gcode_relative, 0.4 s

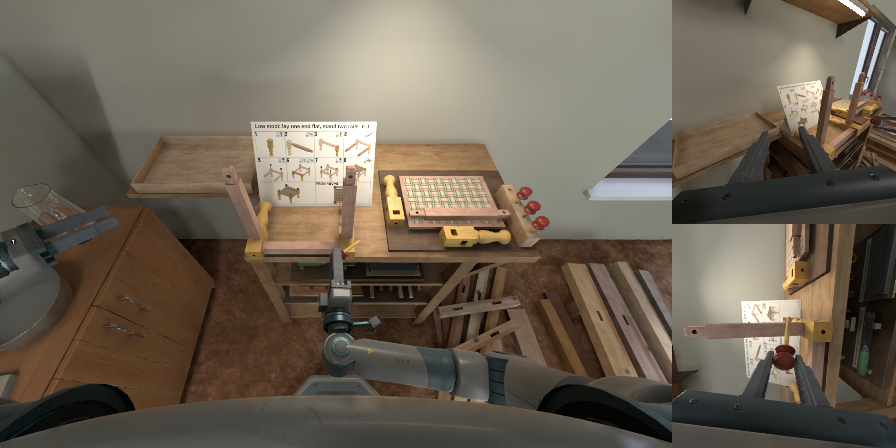R 482 4 133, 98 3 -19, -19 14 -97, 38. L 517 560 273, 75 -61 -24, -59 -79 16, 54. Base. Head 0 54. Camera 126 4 794, 58 0 -81, 0 -100 0

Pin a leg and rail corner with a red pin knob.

T1 G91 G1 X-36.0 Y109.6 Z-37.3 A-10.8 B-1.9 C16.6 S27.7
